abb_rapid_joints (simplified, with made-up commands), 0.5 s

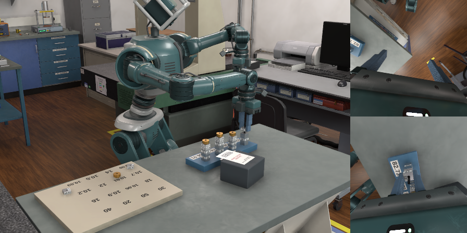R joints 86 32 -88 92 -93 90 -6, 489 -128 100, -1 0 -100, 91 -42 -1, 24. L joints 109 48 -95 118 -74 92 -110, 381 169 210, 0 0 -100, 0 100 0, 110. Torso joints 403. Base. Camera 879 -1665 678, -39 86 -32, 91 41 -1
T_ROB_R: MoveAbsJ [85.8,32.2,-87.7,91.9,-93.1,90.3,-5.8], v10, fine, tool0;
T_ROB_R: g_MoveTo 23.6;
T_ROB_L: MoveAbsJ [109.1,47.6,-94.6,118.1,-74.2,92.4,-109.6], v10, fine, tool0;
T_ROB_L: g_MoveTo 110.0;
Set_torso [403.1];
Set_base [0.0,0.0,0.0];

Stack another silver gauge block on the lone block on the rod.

T_ROB_R: MoveAbsJ [84.9,32.1,-88.1,91.7,-93.8,89.3,-5.9], v20, fine, tool0;
T_ROB_R: g_MoveTo 17.9;
T_ROB_L: MoveAbsJ [109.0,47.6,-94.6,118.1,-74.2,92.4,-109.6], v10, fine, tool0;
Set_base [-0.1,-0.1,0.0];
